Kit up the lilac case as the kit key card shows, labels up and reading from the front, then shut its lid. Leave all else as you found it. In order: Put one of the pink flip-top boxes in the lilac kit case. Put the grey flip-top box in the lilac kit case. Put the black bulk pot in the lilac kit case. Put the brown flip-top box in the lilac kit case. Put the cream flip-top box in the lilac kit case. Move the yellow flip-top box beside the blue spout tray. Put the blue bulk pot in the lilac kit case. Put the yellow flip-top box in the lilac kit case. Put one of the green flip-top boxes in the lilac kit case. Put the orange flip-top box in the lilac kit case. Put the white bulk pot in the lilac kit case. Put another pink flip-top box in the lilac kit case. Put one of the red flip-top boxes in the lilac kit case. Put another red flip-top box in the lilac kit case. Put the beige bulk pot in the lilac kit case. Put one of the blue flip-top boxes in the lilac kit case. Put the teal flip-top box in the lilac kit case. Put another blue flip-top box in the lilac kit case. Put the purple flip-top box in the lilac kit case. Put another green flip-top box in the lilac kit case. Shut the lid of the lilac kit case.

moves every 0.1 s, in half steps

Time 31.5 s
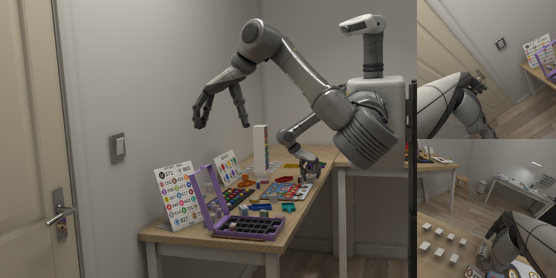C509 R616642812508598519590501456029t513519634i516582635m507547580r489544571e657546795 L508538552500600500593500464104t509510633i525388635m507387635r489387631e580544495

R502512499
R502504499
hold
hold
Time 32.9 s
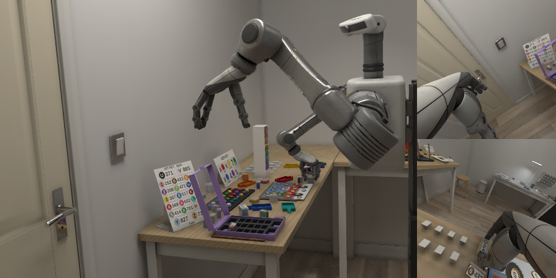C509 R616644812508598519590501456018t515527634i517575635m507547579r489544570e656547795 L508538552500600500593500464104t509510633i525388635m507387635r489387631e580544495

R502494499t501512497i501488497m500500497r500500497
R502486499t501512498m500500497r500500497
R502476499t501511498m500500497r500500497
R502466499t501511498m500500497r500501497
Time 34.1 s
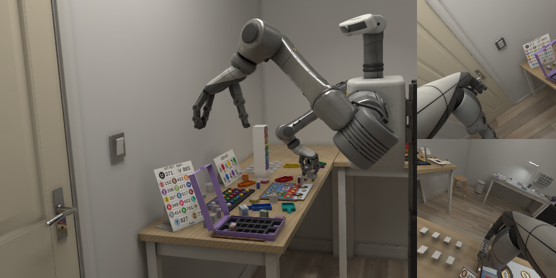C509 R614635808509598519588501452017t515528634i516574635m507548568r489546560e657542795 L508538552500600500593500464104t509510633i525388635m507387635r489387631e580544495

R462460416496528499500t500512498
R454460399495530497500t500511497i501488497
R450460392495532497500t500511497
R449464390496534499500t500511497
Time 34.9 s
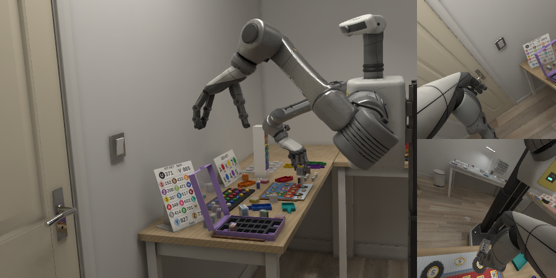C509 R595621768516598510561498421017t515528634i516574635m507548568r489546560e646543795 L508538552500600500593500464104t509510633i525388635m507387635r489387631e580544495

R448476387495532504500t500512498
R448478387497532505500t500512498
R447480385497530505500t500512497
R447482385497530505500t500512497
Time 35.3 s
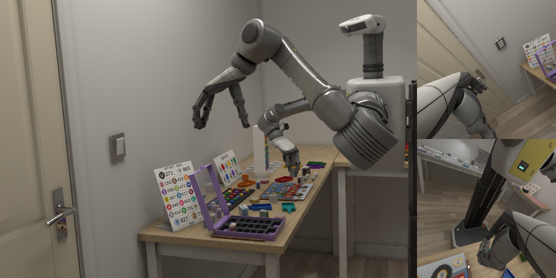C509 R582616741515599506540499408017t515528634i516574635m507548568r489546560e637547795 L508538552500600500593500464104t509510633i525388635m507387635r489387631e580544495

R447484385498530507500t500512497e442522490
R447486385499530509500t500512497e439522486
R449488384499530509500t500512497e432530480
R449492384501530508500t500512497e427534476
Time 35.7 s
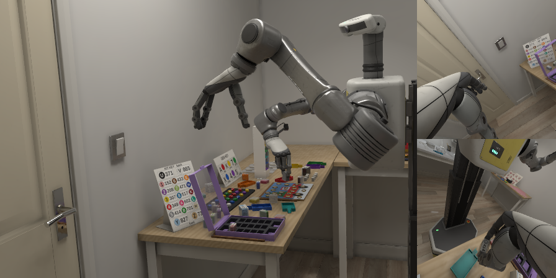C509 R570613716512599504520501402017t515528634i516574635m507548568r489546560e623552792 L508538551500600500593500464104t509510633i525388635m507387635r489387631e580544495

R449494384501528508500t500512497e420536469
R449496382501528508500t500512497
R449500382502530508500t500512497
R451504383503530510500t500512497
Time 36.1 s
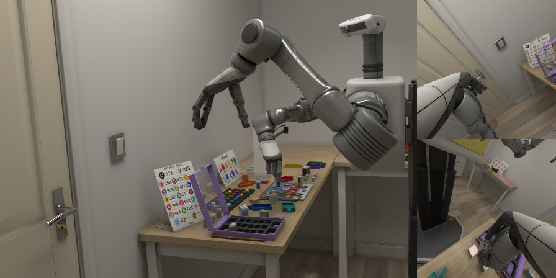C509 R560613695509599504502504400017t515528634i516574635m507548568r489546560e605560783 L508538551500600500593500464104t509510633i525388635m507387635r489387631e580544495

R451508383505528509500t500512497
R451512383505528509500t500512497
R451518382507530508500t500512497
R452528385507530508500t500512497
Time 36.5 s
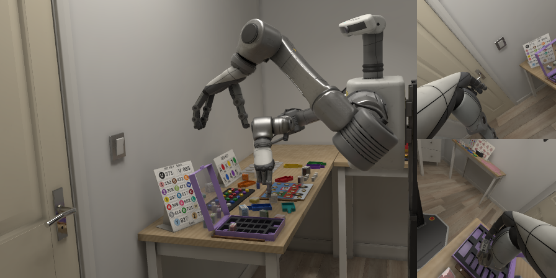C509 R547616667506599509478510403017t515528634i516574635m507548568r489546560e585570767 L508538551500600500593500464104t509510633i525388635m507387635r489387631e580544495

R456540390507528508500t500512497
R465554406506524506500t500512497
R474562428506518506500t500512497
R486564456504512505500t500512497
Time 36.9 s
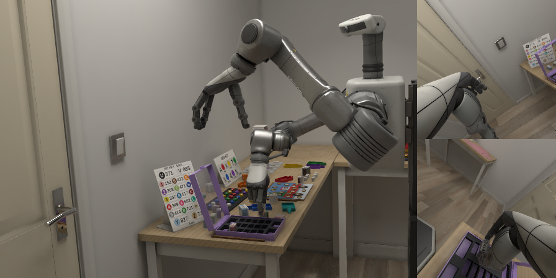C509 R539625649505599513463515408017t515528634i516574635m507548568r489546560e574582747 L508538551500600500593500464104t509510633i525388635m507387635r489387631e580544495

R495558478t500512497
R500542494t500512497
Rt500512497
R503504501t500512497
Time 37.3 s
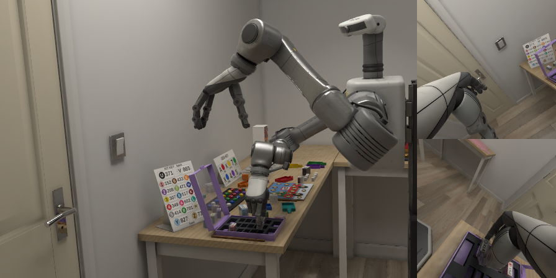C509 R538636645504599515459515410017t515528634i516574635m507548568r489546560e575587743 L508538552500600500593500464104t509510633i525388635m507387635r489387631e580544495

Rt500512497
Rt499512497
R503502501t499512497
R501508502t499512497
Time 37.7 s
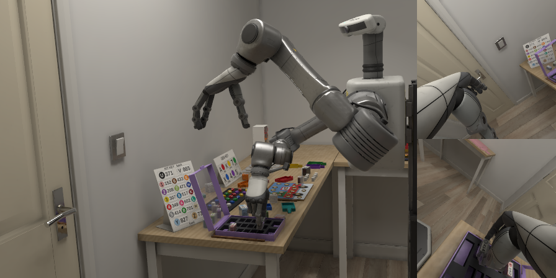C509 R538636645504599514459515410017t515528634i516574635m507548568r489546560e576588743 L508538551500600500593500464104t509510633i525388635m507387635r489387631e580544495

R501512502t499512497
R501512502t499512497
R503510501t499512497
R503506501t499512497
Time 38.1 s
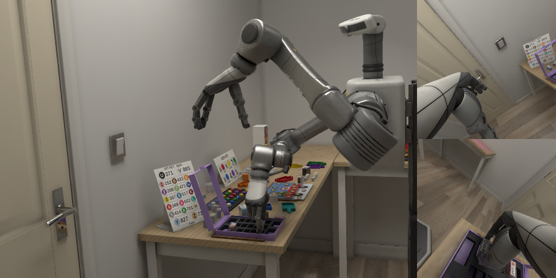C509 R537639645504599514459515410017t515528634i516574635m507548568r489546560e576589743 L508538551500600500593500464104t509510633i525388635m507387635r489387631e580544495

R503504497t499512497
R506502494t499512497
R504500494t499512497
R502502499495500497500t499512497
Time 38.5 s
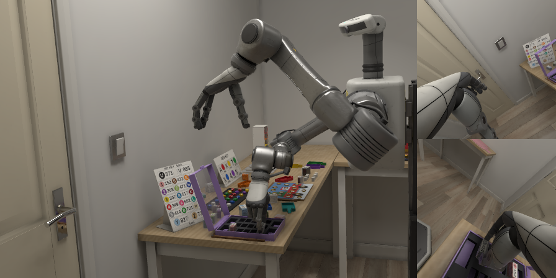C509 R538640644504599514459515410017t515528634i516574635m507548568r489546560e576590742 L508538551500600500593500464104t509510633i525388635m507387635r489387631e580544495

R498506507487500492500t499512497
R496508512479500486500t499512497
R492508515475500483500t499512497
R492510515475500481500t499512497
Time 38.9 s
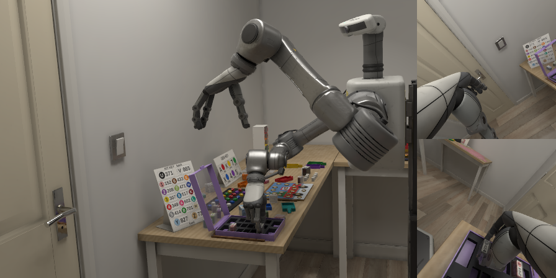C509 R537642645513599501460507409017t515528634i516574635m507548568r489546560e580591746 L508538552500600500593500464104t509510633i525388635m507387635r489387631e580544495

R496508512481500487500t499512497
R498504507490500495500t499512497
R501500502497500499500t499512497
Rt499512497
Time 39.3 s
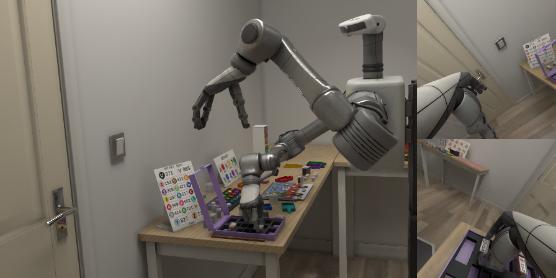C509 R536643646519598492461501408017t515528634i516574635m507548568r489546560e582591748 L508538551500600500593500464104t509510633i525388635m507387635r489387631e580544495

Rt499512497
Rt499512497
Rt499512497
R505498503t499512497
Rt499512497
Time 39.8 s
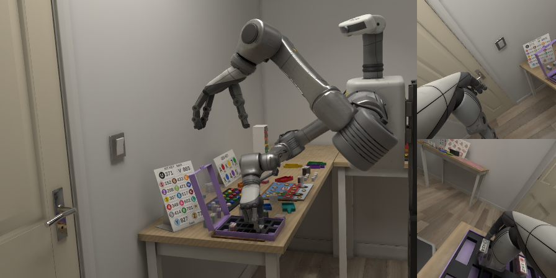C509 R536643647519598493460501408017t515528634i516574635m507548568r489546560e582591748 L508538551500600500593500464104t509510633i525388635m507387635r489387631e580544495

R503498501t499512497
Rt499512497
Rt499512497
R503498501t499509498i502491498
R503496501t500503499i501497499
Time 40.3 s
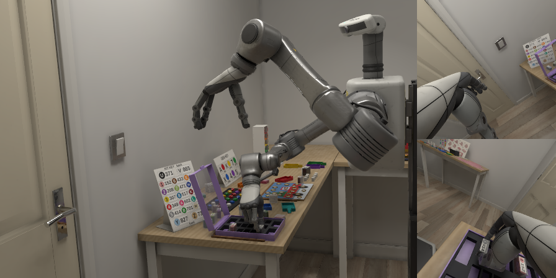C509 R536643647519598493460501408017t515528634i516574635m507548568r489546560e582591748 L508538551500600500593500464104t509510633i525388635m507387635r489387631e580544495

Rt500499500i500501500
R503496501
Rt500499500i499501500
Ri500501500
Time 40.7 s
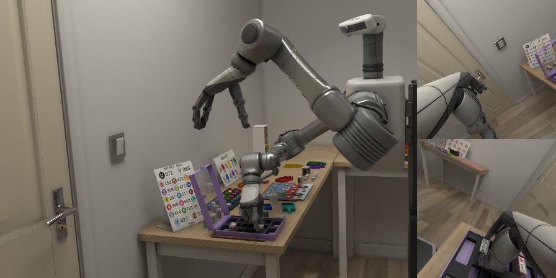C509 R536642647519598493460501408020t515526634i516576635m507548568r489546560e582591749 L508538551500600500593500464104t509510633i525388635m507387635r489387631e580544495

R503496501t500498500i500502500
R503488501
R503480501m500500501
R503468501t500498500m500499506r500498505
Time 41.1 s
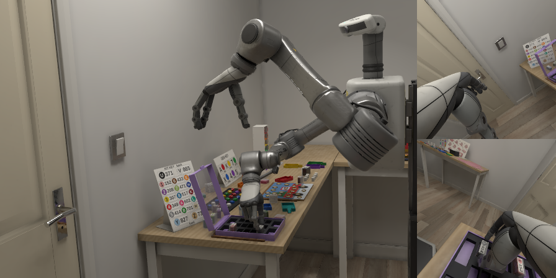C509 R536640647519598493460501408023t514524634i516578635m507548568r489546560e581590749 L508538551500600500593500464104t509510633i525388635m507387635r489387631e580544495

R503456510498500501500m500498508r500497507
R509452547487504500500i500501500m500498508r500497507
R519456591477506499500m500500506r500499506
R527468620473508501500m500501504r500500504
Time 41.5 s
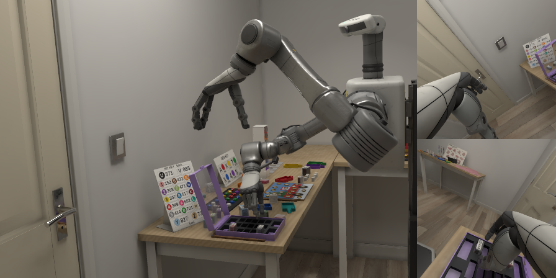C509 R538631656519597484458493409023t514523634i516578635m507546577r489543568e588587760 L507539551500600500593500464104t509510633i525388635m507387635r489387631e580544495

R530480629473508502500m500501503r500500503
R530488629475508502500
R530492629478508503500r500500501
R530496629482508504500
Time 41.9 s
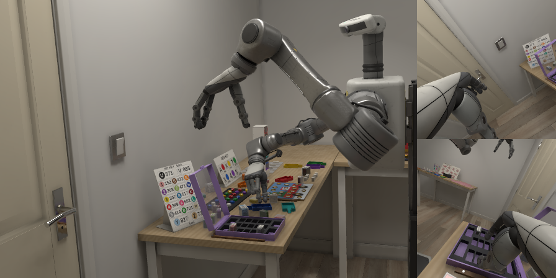C509 R543628679515593468454478414024t514523634i516579635m507547580r489543571e612581779 L508538552500600500593500464104t509510633i525388635m507387635r489387631e580544495

R532498629485506505500
R534500628487506506500
R535500627490506508500
R537500627494508508500
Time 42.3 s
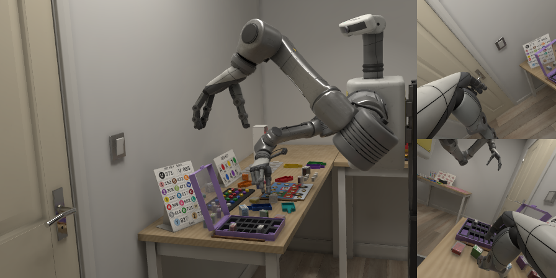C509 R549627705508590457451466420024t514523634i516579635m507547580r489543571e634576788 L508538551500600500593500464104t509510633i525388635m507387635r489387631e580544495

R539502626496508508500
R541502625499506509500
R541502624501506508500e566472510
R542504623503506510500e559468508
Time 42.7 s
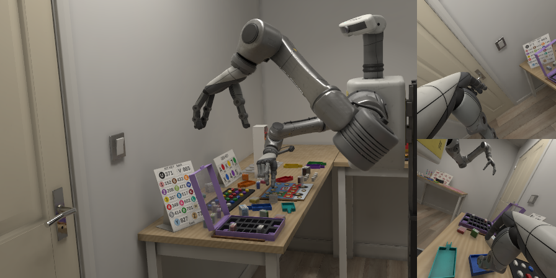C509 R558627735498589455449461424024t514523634i516579635m507547580r489543571e652571791 L508538552500600500593500464104t509510633i525388635m507387635r489387631e580544495

R542504623506506511500e554470505
R544504622508508510500e551472502
R548504619510508511500e549472501
R549504617512508511500e542476499
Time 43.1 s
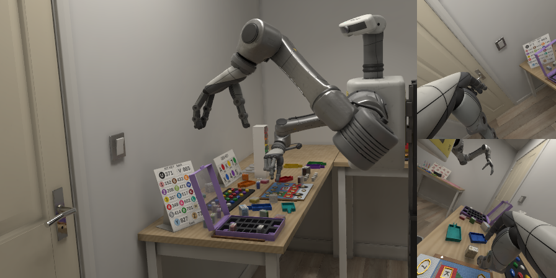C509 R565628758489591459448460425024t514523634i516579635m507547580r489543571e664564791 L508538552500600500593500464104t509510633i525388635m507387635r489387631e580544495

R551504618516508511500e537478498
R551506618518508511500e535472499
R553506615518508511500
R555506615520508510500
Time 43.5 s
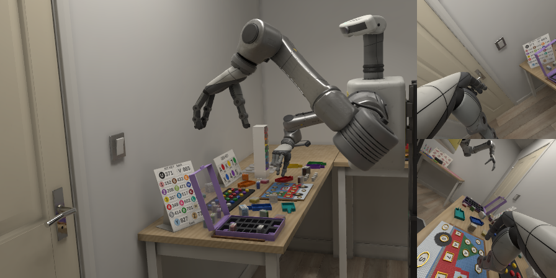C509 R577629786478593472447464423024t514523634i516579635m507547580r489543571e672559791 L508538552500600500593500464104t509510633i525388635m507387635r489387631e580544495

R558506612521508512500
R560506611523508511500e527482493
R563506608525508511500e523484494
R563508608527510512500e522488495
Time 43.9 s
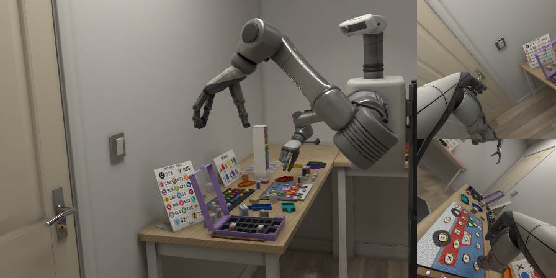C509 R589630811468594488445472421024t514523634i516579635m507547580r489543571e678555790 L508538552500600500593500464104t509510633i525388635m507387635r489387631e580544495

R564510605529510512500e520496496
R568508604529510512500e516500497
R570508603528510510500
R570510599530510509500
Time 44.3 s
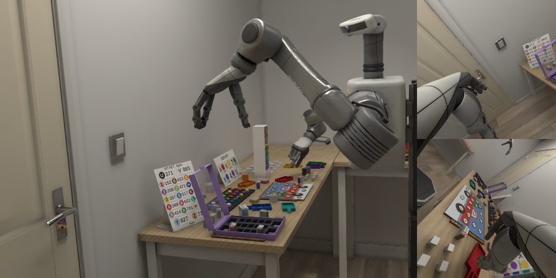C509 R602632834460591509442482421024t514523634i516579635m507547580r489543571e682555788 L508538552500600500593500464104t509510633i525388635m507387635r489387631e580544495

R573512594530508509500
R567510583526508508500e503516497
R561510570523508507500e501516497
R548510551518506505500e499514498
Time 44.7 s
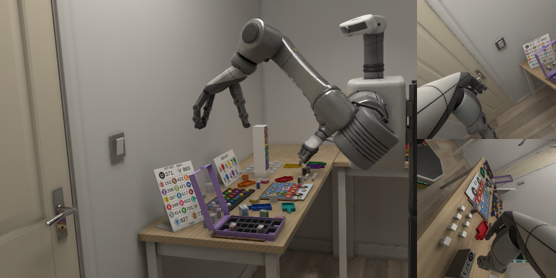C509 R616634853455585528438493422024t514523634i516579635m507547580r489543571e683559787 L508538552500600500593500464104t509510633i525388635m507387635r489387631e580544495

R535512535514504504500
R518506517
hold
hold
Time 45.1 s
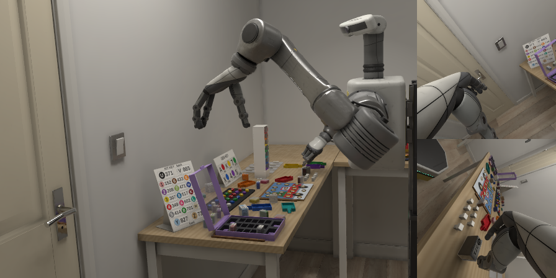C509 R621635858454582534437496423024t514523634i516579635m507547580r489543571e682561787 L508538552500600500593500464104t509510633i525388635m507387635r489387631e580544495

hold
hold
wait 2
R499498496
hold
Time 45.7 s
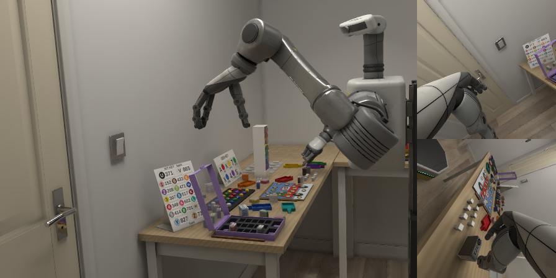C509 R620635858454582534437497423024t514523634i516579635m507547580r489543571e683561787 L508538552500600500593500464104t509510633i525388635m507387635r489387631e580544495

hold
hold
R502498499t499496500i500504500
R500500500500498500500t499492500i500508500
R498502501t498489500i500511500
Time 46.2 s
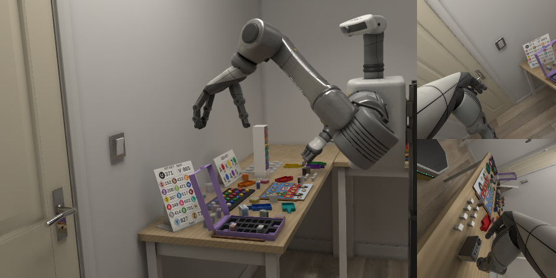C509 R620636858454582534437497422032t513518634i516584635m507547580r489543571e682562787 L508538552500600500593500464104t509510633i525388635m507387635r489387631e580544495

R498502501500498500500t498490500i500510500
R499502498500498500500
R499502498500498500500
R499508498
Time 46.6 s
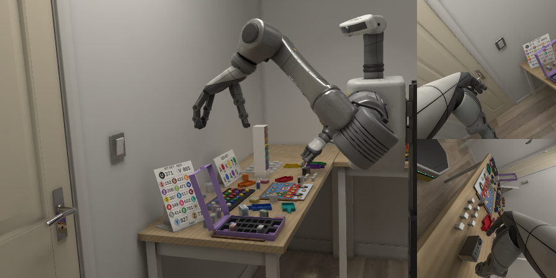C509 R620637858453582533438496421044t512510634i516592635m507547580r489543571e680563787 L508538552500600500593500464104t509510633i525388635m507387635r489387631e580544495

R500514500
R502518499
R501518497
R501516497
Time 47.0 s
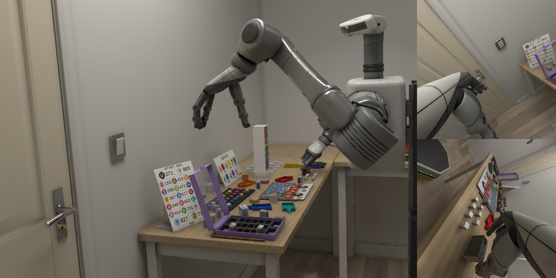C509 R619641858453582533438496421044t512510634i516592635m507547580r489543571e678566787 L508538552500600500593500464104t509510633i525388635m507387635r489387631e580544495

R502510499
R501504497
hold
hold
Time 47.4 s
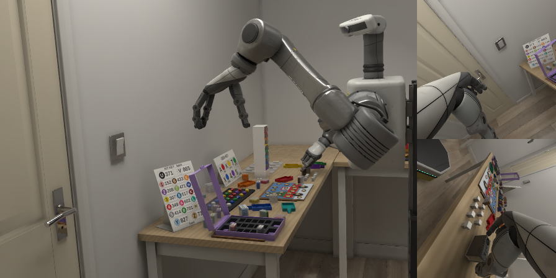C509 R620642858453582533438497421044t512510634i516592635m507547580r489543571e677567787 L508538552500600500593500464104t509510633i525388635m507387635r489387631e580544495

hold
Rt501504500i500496500
Rt501505500i500494500
hold
Rt501503500i500495500
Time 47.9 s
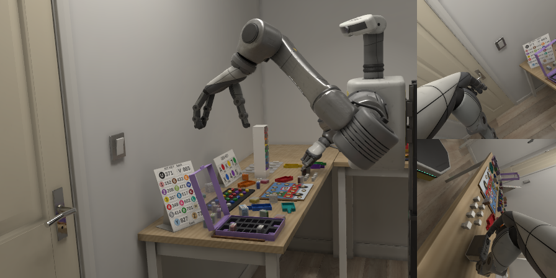C509 R620642858453582533438497421037t513514634i516587635m507547580r489543571e677567787 L508538552500600500593500464104t509510633i525388635m507387635r489387631e580544495

Ri500495500
hold
Rt500497500i500500501
Rt500502500i501496500
Rt500508500i501491499m500500497r500500497
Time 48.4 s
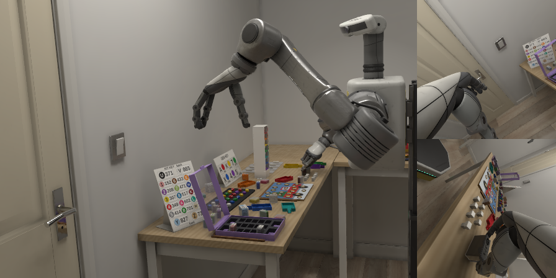C509 R620642858453582533438497421036t513514634i516584636m507547580r489543571e677567787 L508538552500600500593500464104t509510633i525388635m507387635r489387631e580544495

Rt501514499i501486498
R502494499t501513499m500500496r500500497
R502486499t501514498i501487498m500500497r500500497
R501474497t501514498m500500497r500500497
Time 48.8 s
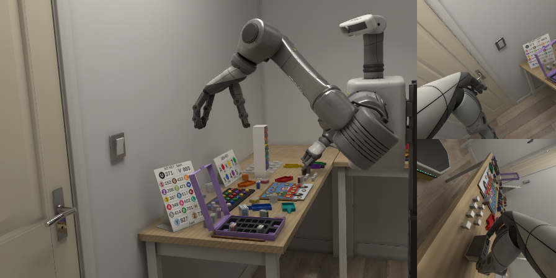C509 R620641858453582533438496421033t513515634i516581635m507547576r489543568e678566787 L508538552500600500593500464104t509510633i525388635m507387635r489387631e580544495

R501464497t500513498m500500497r500500497
R501468497t500513499i501487498m500500497r500501497
R501482497t500513499m500500497r500501497
Rt500513499m500500497r500501497
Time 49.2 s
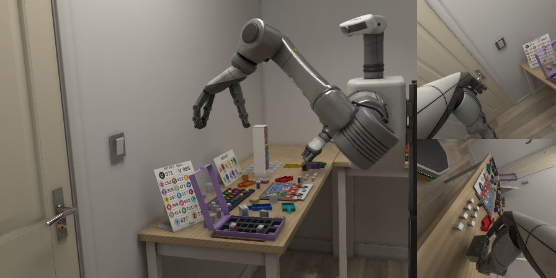C509 R620636858453582533438497421033t513515634i516581635m507547572r489544564e681563787 L508538552500600500593500464104t509510633i525388635m507387635r489387631e580544495

Rt500512498i501488498m500500497
Rt500512498i501489498m500501497r500501498
R497480497500498500500t501515498i502485498
R491452492498498501500t501516498i502484497r500502499e509466503
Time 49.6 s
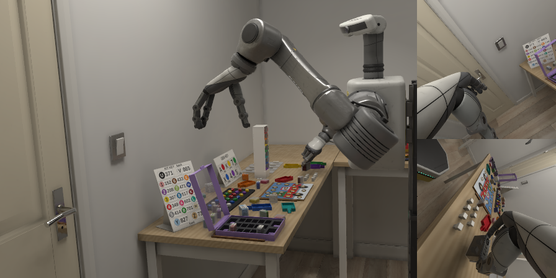C509 R619635858453582533439496421033t513515634i517581635m507548568r489545561e681562787 L508538552500600500593500464104t509510633i525388635m507387635r489387631e580544495

R479424482492496501500t501517498e507448508
R460410467484494501500t501517498e499446509
R441408456479492501500t501517498
R430412447475490502500t501517498
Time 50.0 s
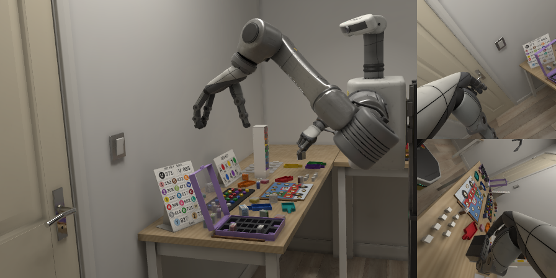C509 R613620853452584525441490420033t513515634i517581635m507548568r489547560e682551789 L508538552500600500593500464104t509510633i525388635m507387635r489387631e580544495

R426418440473490502500t501517498e485488505
R422422435473490502500t501517498
R421430433475490502500t501517498
R418434430476490504500t501517498e477510506
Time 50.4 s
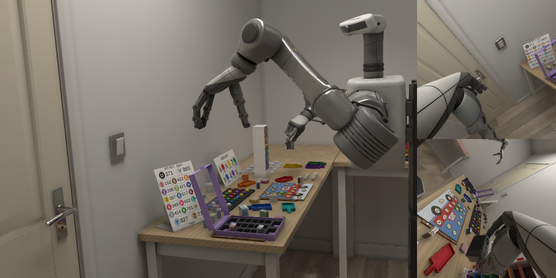C509 R596603840450587505447475419033t513515634i517581635m507548568r489547560e678548790 L508538552500600500593500464104t509510633i525388635m507387635r489387631e580543495

R419438428478490503500t501517498e473520507
R418442424478490503500t501517498e467512509
R418442422480492502500t501517498e465506509
R419448421480492502500t501517498e465510507
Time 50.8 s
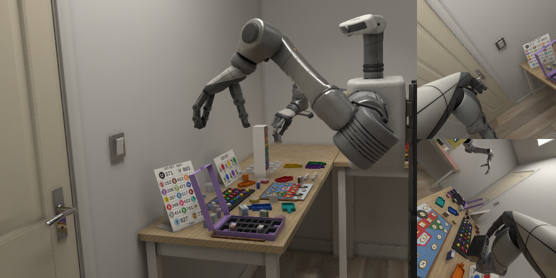C509 R576589822450586486453460421033t513515634i517581635m507548568r489547560e672550792 L508538552500600500593500464104t509510633i525388635m507387635r489387631e580544495

R420450417482492504500t501517498e461510509
R419450415484492503500t501517498
R421454414486492502500t501517498
R421458412487494504500t501517498
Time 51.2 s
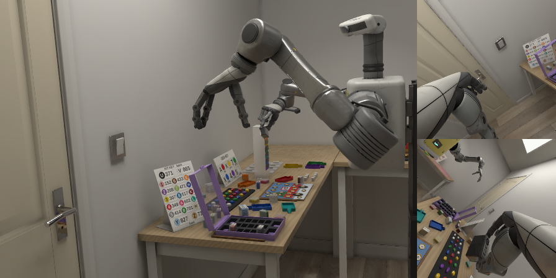C509 R561580806451583474458451424033t513515634i517581635m507548568r489547560e664552793 L508538552500600500593500464104t509510633i525388635m507387635r489387631e580544495

R422458410489494504500t501517498e455512504
R423460407490496503500t501517498e455504504
R425462405494496502500t501517498
R425466400495496504500t501517498
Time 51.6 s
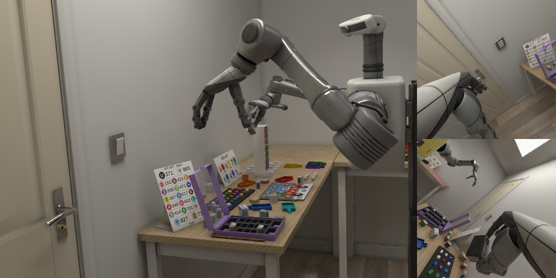C509 R542571784452581466462446425033t513515634i517581635m507548568r489547560e654554794 L508538552500600500593500464104t509510633i525388635m507387635r489387631e580544495

R427468400497496505500t501517498e443510500
R431470398t501517498e439504499
R432472396503498503500t501517498i501485497e436498498
R435476393506498504500t501517498e436498496
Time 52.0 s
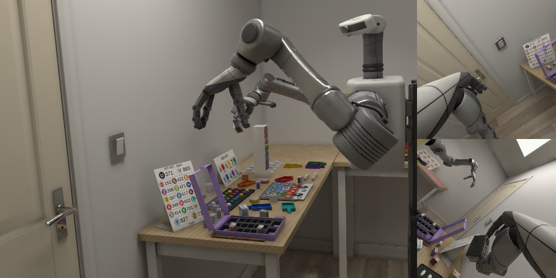C509 R526565762452580464464445424033t513515634i517581635m507548568r489547560e641554794 L508538552500600500593500464104t509510633i525388635m507387635r489387631e580544495

R438478388506500504500t501517498e430494493
R442482387508500504500t501517498e434490492
R445486385512500504500t501517498
R449490382516502505500t501517498
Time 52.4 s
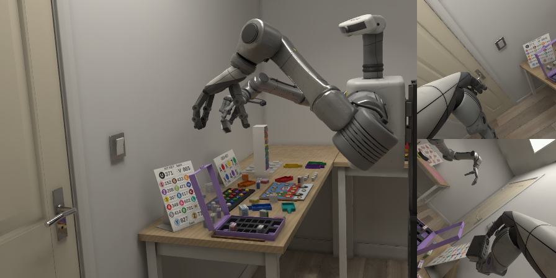C509 R514561741452581468466449421033t513515634i517581635m507548568r489547560e626551792 L508538552500600500593500464104t509510633i525388635m507387635r489387631e580544495

R454498380519502506500t501517498
R461504374521502508500t501517498
R467512374524504509500t501517498
R475518373526504508500t501517498
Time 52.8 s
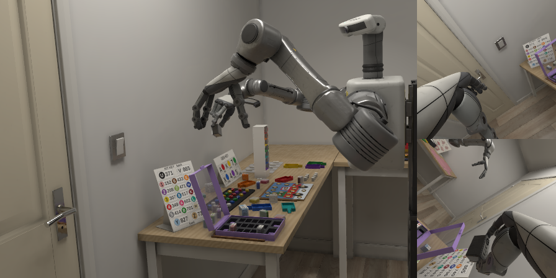C509 R503562712448584484466462414033t513515634i517581635m507548568r489547560e609548787 L508538551500600500593500464104t509510633i525388635m507387635r489387631e580544495

R484530375528504510500t501517498
R491542377530506509500t501517498
R501556382531506511500t501517497
R510568389531506511500t501517497
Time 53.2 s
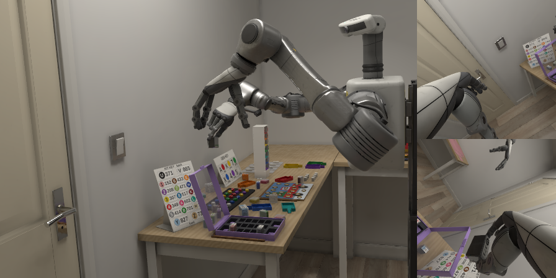C509 R500571687444583504464480409033t513516634i517581635m507548568r489547560e589554775 L508538551500600500593500464104t509510633i525388635m507387635r489387631e580544495

R518582400528506510500t501517498
R522594413526506508500t501516498
R526604426523504507500t501516498i501484497
R527610441519502506500t501516498
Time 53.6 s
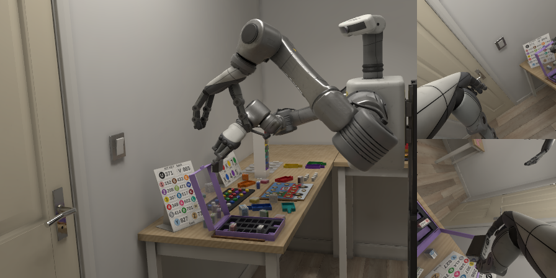C509 R504591668440577523461496408033t513516634i517581635m507548568r489547560e577570759 L508538551500600500593500464104t509510633i525388635m507387635r489387631e580544495

R525616454515502506500t501516498
R521618468512502504500t501516498
R518612479509502503500t501516498
R513600487t501516498
